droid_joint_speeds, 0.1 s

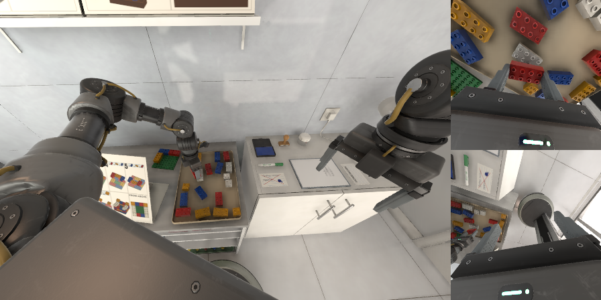R joints 135 24 -103 128 -68 36 -133, 381 -145 403, 0 0 -100, -51 -86 0, 110. L joints 91 46 -121 106 -61 -7 -68, 468 343 65, 0 0 -100, -60 -80 0, 62. Torso joints 750. Base. Camera 124 32 686, 63 27 -73, 39 -92 0

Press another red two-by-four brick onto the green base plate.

[0.00, -0.01, 0.00, -0.01, 0.00, 0.00, -0.01, 0.00, -0.03, 0.64, 0.05, -0.33, 0.02, 0.15, 0.24, 0.52, 0.000, 0.000, 0.000, 0.00]
